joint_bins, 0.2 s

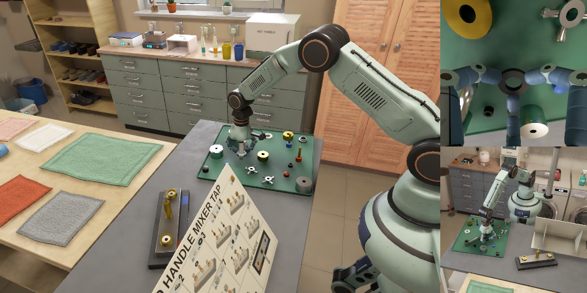R joints 20 48 83 3 44 -69, 546 -198 26, 1 0 -100, 67 74 1, 33, tips 0 -25 132, 21 12 131, -21 11 131. Torso joints 312. Base. Camera 262 685 738, 32 -75 -59, -93 -36 -5

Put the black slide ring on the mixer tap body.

115 114 141 127 129 130 33 128 128 128 128 128 128 128 128 129 128 128 128 128
